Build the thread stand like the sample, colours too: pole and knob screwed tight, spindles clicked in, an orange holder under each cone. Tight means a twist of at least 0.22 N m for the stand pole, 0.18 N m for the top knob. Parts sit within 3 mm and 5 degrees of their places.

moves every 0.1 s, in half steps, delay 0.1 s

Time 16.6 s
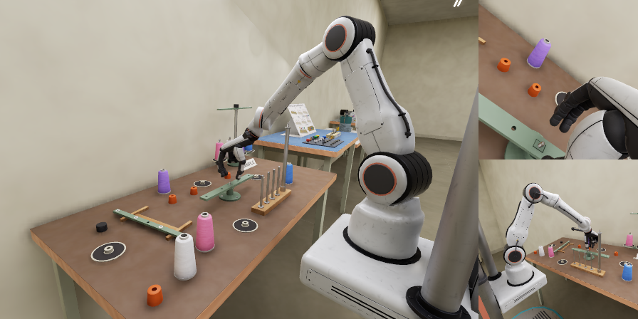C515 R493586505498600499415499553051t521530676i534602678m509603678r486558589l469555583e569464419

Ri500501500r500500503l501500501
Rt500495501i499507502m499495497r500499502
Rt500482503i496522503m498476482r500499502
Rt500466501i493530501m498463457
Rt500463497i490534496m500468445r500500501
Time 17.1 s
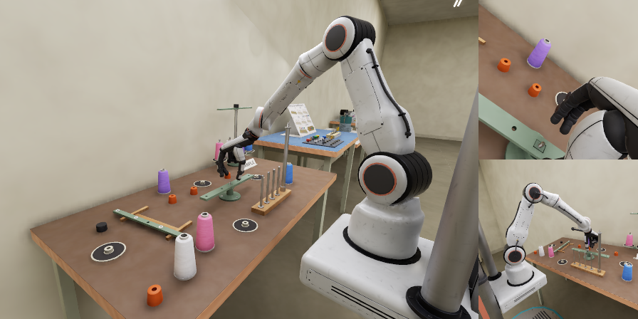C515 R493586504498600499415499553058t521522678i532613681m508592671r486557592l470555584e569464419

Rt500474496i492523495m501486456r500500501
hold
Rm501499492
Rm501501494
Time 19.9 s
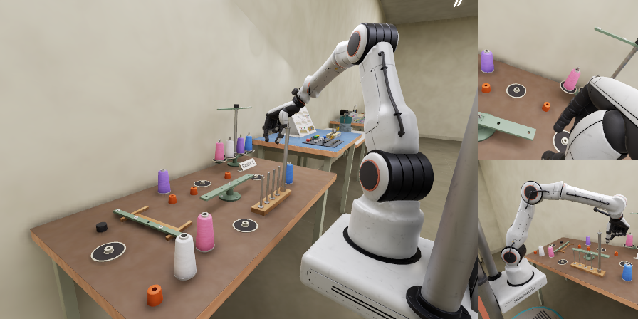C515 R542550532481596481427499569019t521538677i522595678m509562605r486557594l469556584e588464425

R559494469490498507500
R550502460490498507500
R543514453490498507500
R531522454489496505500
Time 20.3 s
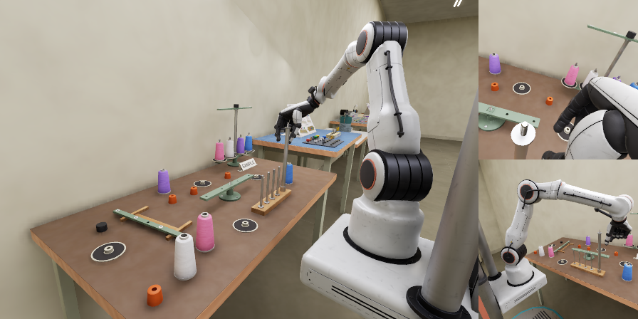C515 R555549526475594475427499568019t521538677i522595678m509562605r486557594l469556584e593463424

R518528463491494504500
R507526478493496505500
R502516489
hold
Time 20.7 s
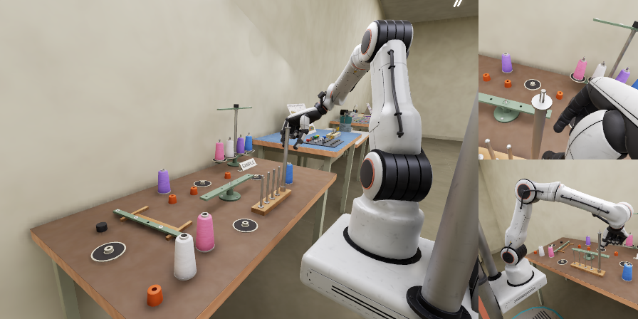C515 R560554518472591469425499566019t521538677i522595678m509562605r486557594l469556584e595463423

hold
hold
hold
R485504486499498498500
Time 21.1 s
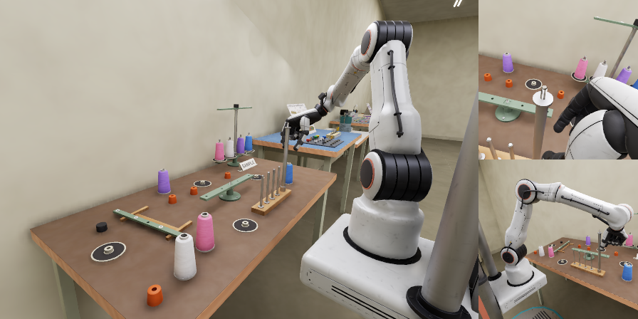C515 R560555518472591468425500566019t521538677i522595678m509562605r486557594l469556584e595463423

R472514473
R475530474
R482542481
R490546490
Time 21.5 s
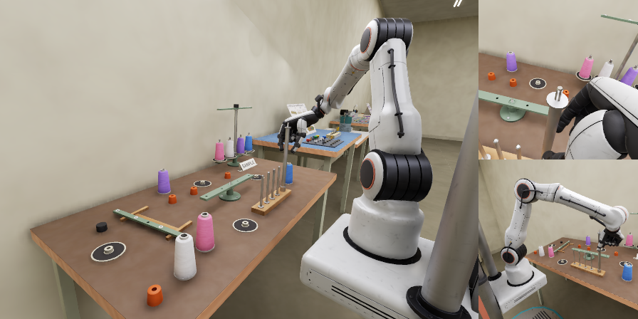C515 R555558514473591468424501565019t521538677i522595678m509562605r486557594l469556584e594462422

R498536497
R501520497
hold
hold
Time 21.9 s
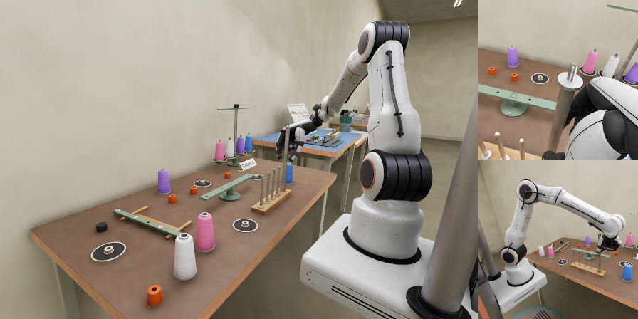C515 R554566513473590467424501565019t521538677i522595678m509562605r486557594l469556584e594463424

hold
R502498499t501504500i500498500
Rt501506500i500496500
Rt500506500i500496500
Rt500504500i500496500
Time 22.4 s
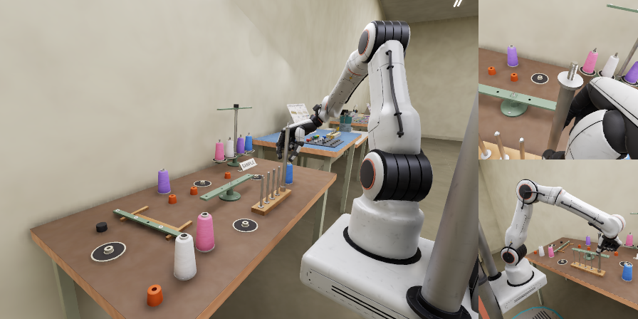C515 R554566513473591468424501565014t522542677i522593678m509562605r486557594l469556584e594463424

Rt500504500i500496500
Rt500504500i500495500
Rt499504500i500495500
Rt499504500i500495500
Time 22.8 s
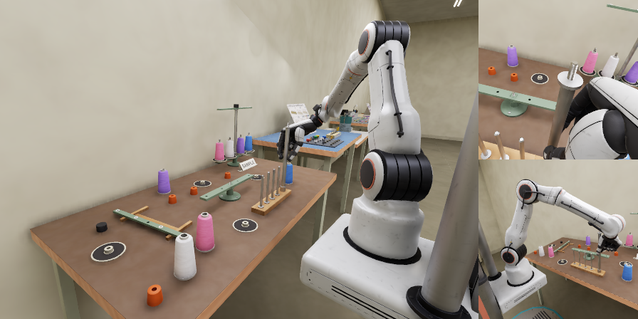C515 R554566513473591468424501565007t522547677i522588678m509562605r486557594l469556584e594463424

Rt500504500i501495500
Rt501503499i501497499
Rt501510497i501491497m500500497r500500497l501500498
Rt501517494i502484494m500499495r500500496l501501496
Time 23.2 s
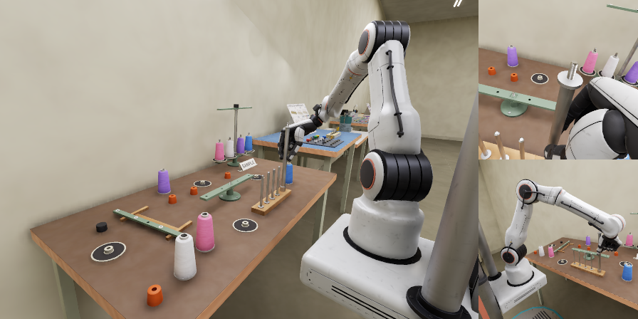C515 R554566513473591468424501565003t521549677i523585679m509562605r486557594l469556584e594463424

Rt502518494i503483494m500500495r500500496
Rt502518494i503482494m500500495r500500496l501501496
R500494500m500500496r500500496l501501497
R500482500m500500496r500501496l500501497
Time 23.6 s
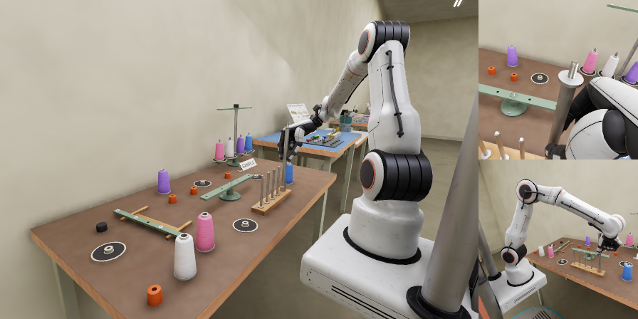C515 R554566513473591468424501565001t521551676i523584678m509562599r486557589l470557580e594463424

R501470497m500500496r500501496l500501497
R501462497m500500496r499501496l500501497
R496460498m500500496r499501496l500501497
R485460496m500500496l500501497
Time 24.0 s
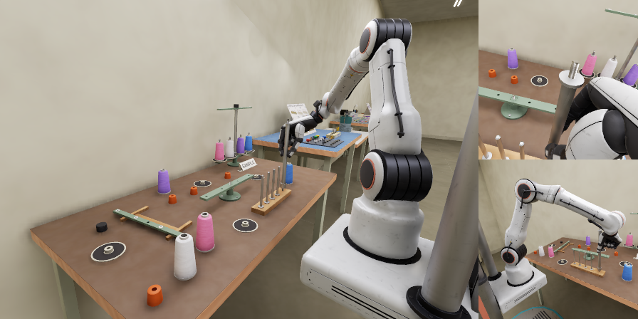C515 R554561513473591468424501565001t521550676i522584678m509562594r486558584l470558576e593462422

R470458492m500501496r500502498
R450452488
R434448485501502502500r500502498l500500499
R423448483
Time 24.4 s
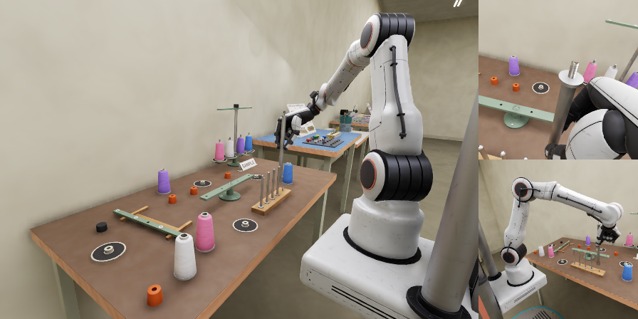C515 R548552512473591468424501566002t521550676i522584678m509563590r486560580l469559573e591460417

R413452482500502500500
R404458481
R403466482501500502500
R403476482501498502500
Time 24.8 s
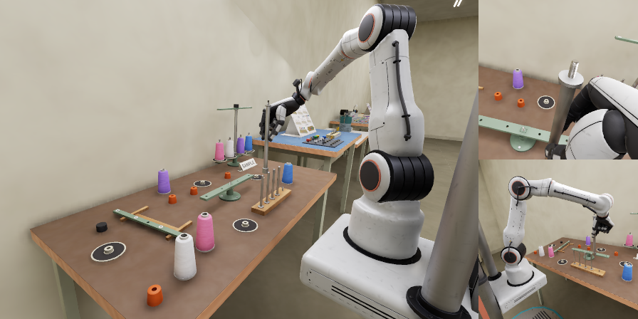C515 R529542508473591468425501566002t521551676i522584678m509563589r486561579l469559572e587458411

R401484483501498502500
R401496483501498502500
R408510486501498502500
R424522489
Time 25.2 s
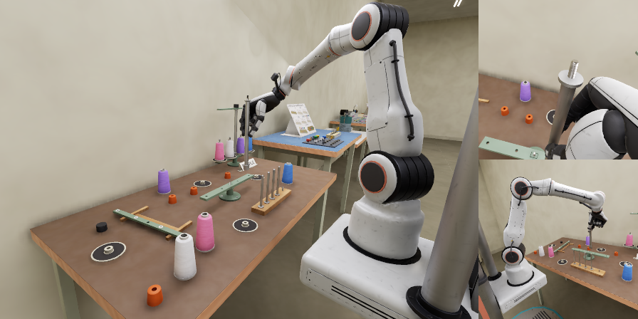C515 R507539505474591468424501565002t521551676i522584678m509563589r486561579l469559572e582458411

R444528493
R468530496502502503500
R486528497502504503500
R499516498t504518495m500501500
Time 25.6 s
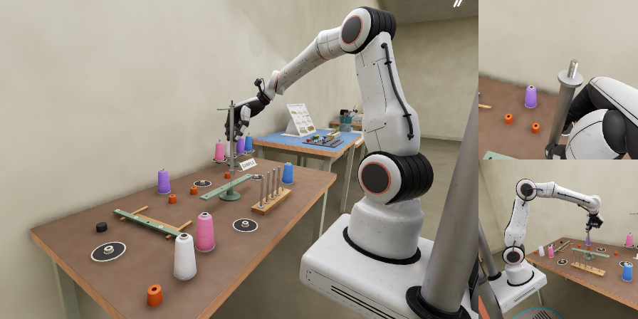C515 R493546503474591468424501565002t521551676i522584678m509563589r486561579l469559572e577460414

R502504499
hold
hold
R503508501
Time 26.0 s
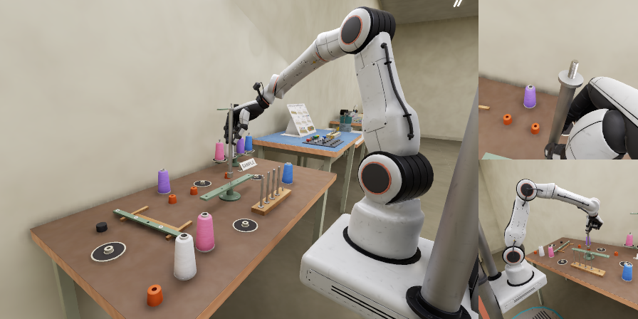C515 R493548503473591469425500566002t522551677i522584678m509564589r486561579l469559572e577460414

R503516501
R502516499
R502512499
hold
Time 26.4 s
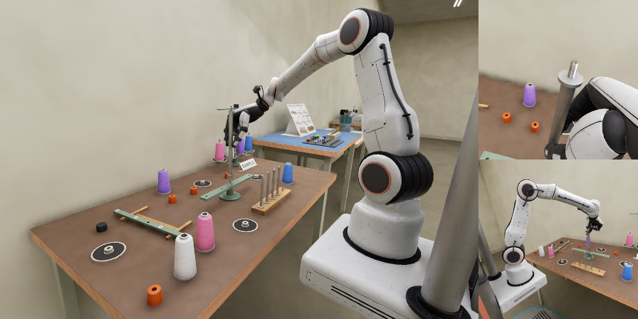C515 R493551503473591469424500566002t522551677i522584678m509564589r486561579l469559572e577460415

hold
R503496498
hold
hold
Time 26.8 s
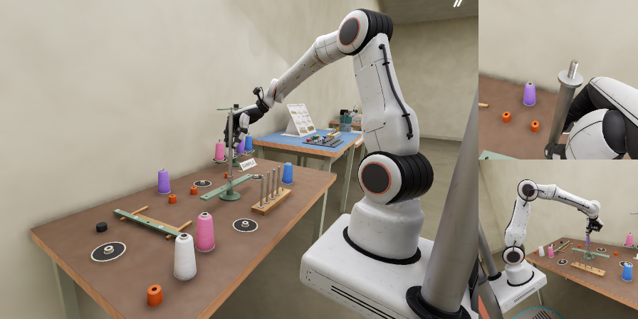C515 R493552503473591469425500566002t522551677i522584678m509564589r486561579l469559572e577460415

hold
R501498497
R501502497
R501506497
R501506497
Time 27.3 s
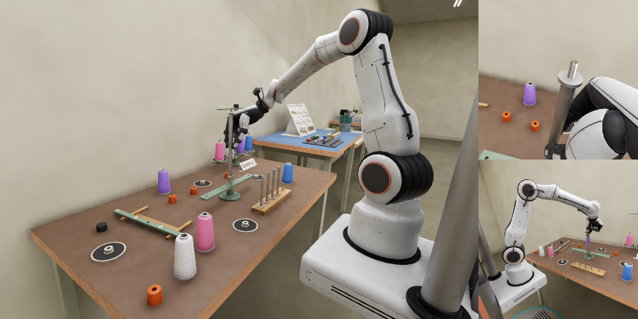C515 R493552503473591469425500566002t522551677i522584678m509564589r486561579l469559572e577460415

R501506497
R502506499
R502506499
R502504499
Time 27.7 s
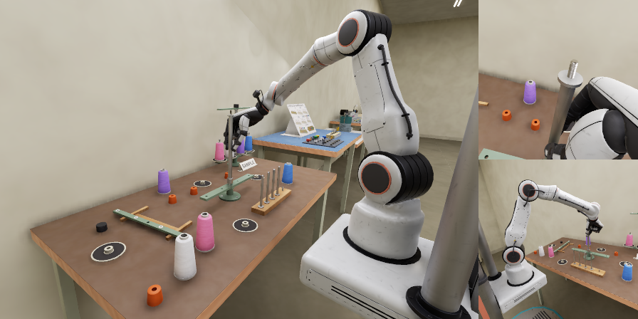C515 R493555503473591469424500566002t522551677i522584678m509564589r486561579l469559572e576461416

R503502498
R501496497
hold
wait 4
R502496496500516500500
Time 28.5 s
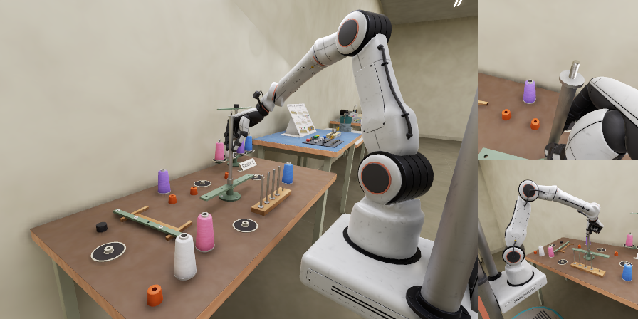C515 R493555503473591469425500566002t521551677i522584678m509564589r486561579l469559572e576461416

R501496494500534500500
R503496493500538500500
R503496493500538500500
R503496493500538500500
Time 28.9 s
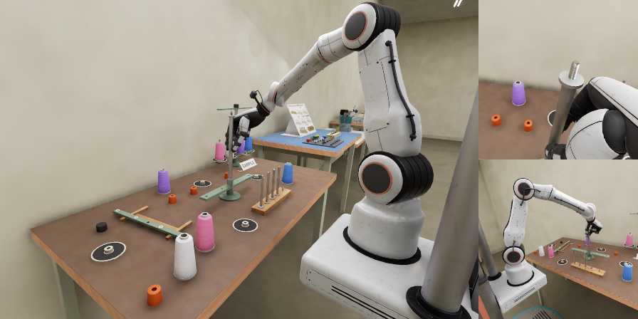C515 R493555503466591475441500581002t521551677i522584678m509564589r486561579l469559572e578457407

R502496492502538499500
R500496493502536499500
R500498493502534499500
R501498494502530499500
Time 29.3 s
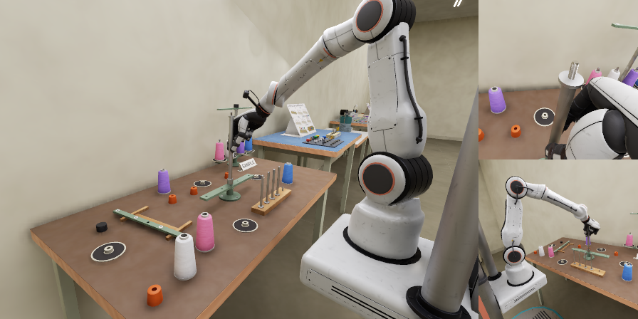C515 R493555503461591485466501594002t521551677i522584678m509564589r486561579l469559572e580455400

R501496494502526499500
R499496496500524500500
R499496496500522500500
R498496494502522499500
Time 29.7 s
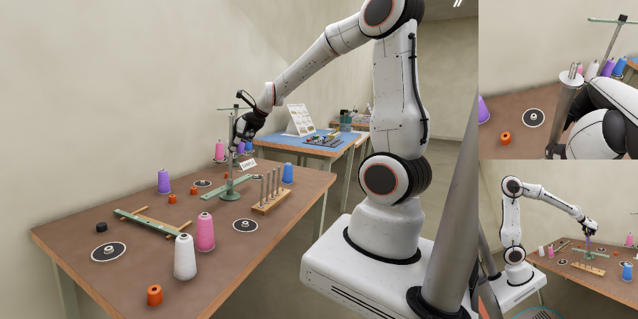C515 R493555502459591493483500599002t521551677i522584678m509564589r486561579l469559572e581454397

R498496494502522499500
R499496496500522500500
R498496497500514500500
R499496498
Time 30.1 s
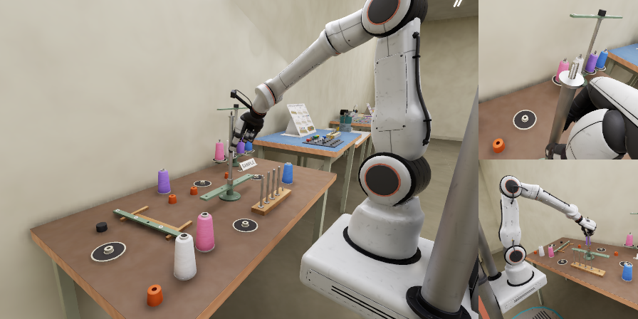C515 R493555502458591500501500600002t520551676i522584678m509564589r486561579l469559572e581454394

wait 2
Rt504513496i502486495
R499496498t502504499i501495499
Rt500499500i500501500
R499494498t500499500i500501500
R504486499t501498500i500501500
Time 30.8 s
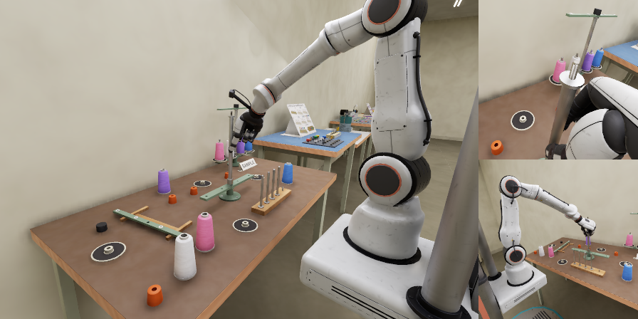C515 R493555502459591501502500600004t520550677i522586679m509564589r486561579l469559572e581454394

R512476499t501498500i500501500
R515472497502500499500t500494500i499505499m500499502r500499502l500499502
R520474494504504495500t500489500i499510499m500501505
R536480482506508488500t501490500i499508500m500499507r500497508l501497507
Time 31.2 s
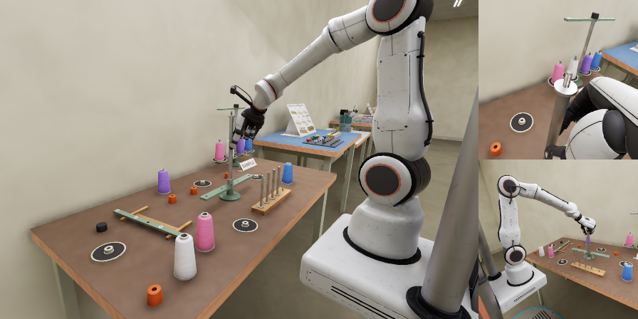C515 R495551502459591501502500600008t520547677i522588678m510564590r486560580l468559573e582454392

R554488470509514482500i500504500m499498511r500498506l501499504
R563510461511518478500l501498507
R563530457512518475500i500499500m500500503r500500503l501499506
R553550456510520476500m500500503
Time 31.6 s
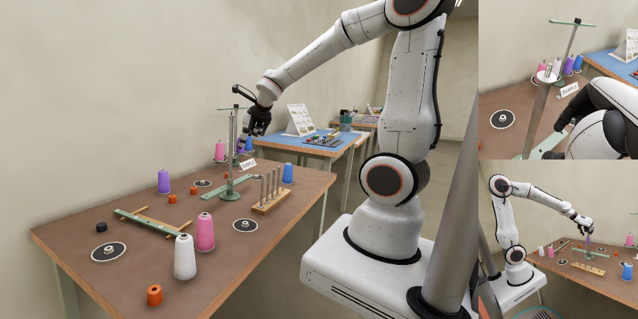C515 R506549497471595511511492599020t521537677i522597678m509562601r486558587l469557579e588453384

R541568457509522474500m500500503r500500503
R527570465509518477500r500500503l501500501
R513554474506514484500m500500502r500500503
R506534484502508489500r500500503
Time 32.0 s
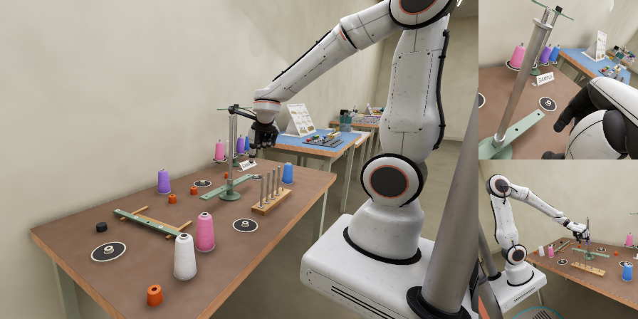C515 R517563488491597523524480595020t521537677i522596678m509562604r486558591l470556584e586453385

R501514494
hold
hold
hold
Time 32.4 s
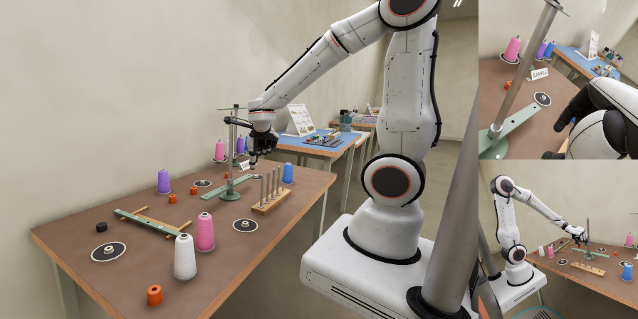C515 R517566487495597524526478594020t521537677i522596678m509561605r486558594l470556584e584453387

Rt511505500i499510501m499500503
Rt546525494i499531500m498506530r500497513l500499504
Rt568552475i502573484m496555569r497517555l498502527
Rt557573452i515590463m497630550r489582574l486540560
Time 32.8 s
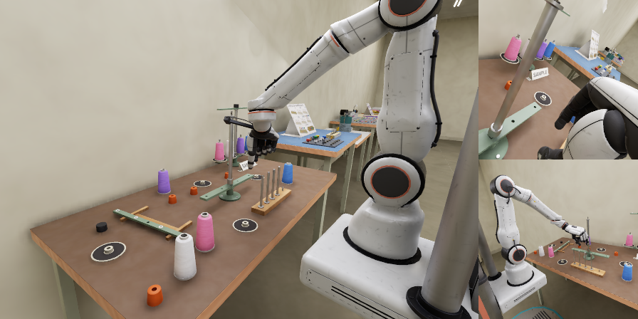C515 R517566487495597524525479594018t556552675i521620679m508564629r486555604l470554588e584453387

Rt516579440i512562466m499637505r490643528l474603541
Rt486559453i511525481m501585473l476607505
Rt484528477i505509490r499553474l487563480
Rt488509495i504506493m501512488r500514487l499518487
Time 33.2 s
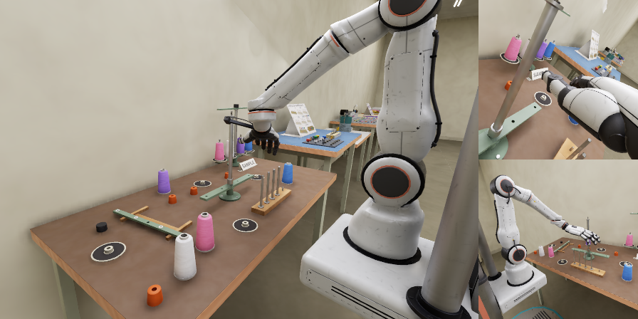C515 R517566487495597524525479594039t587643607i536699643m506709654r475694650l444661633e584453387

Rt494502501r500509491l499509492
R496492491501502497500t496502501l500507493
R489482481503502491500m500501499
R483502473504506485500t501500500
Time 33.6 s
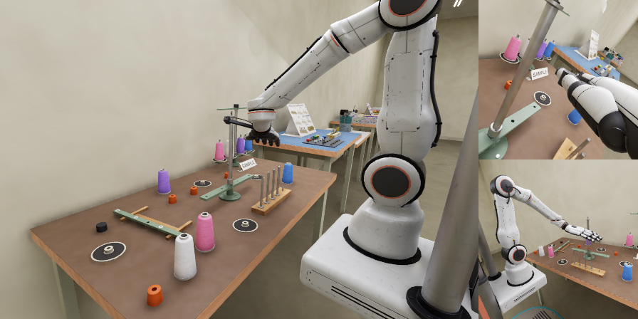C515 R517565486497597524526478594042t580647606i538704637m506718645r475705639l444673623e584453386

R486542469505514482500t495502500l500499501
R496570476504516485500t496502500l499503495
R506578491504514488500t502500499
R513568501502508492500t502499500
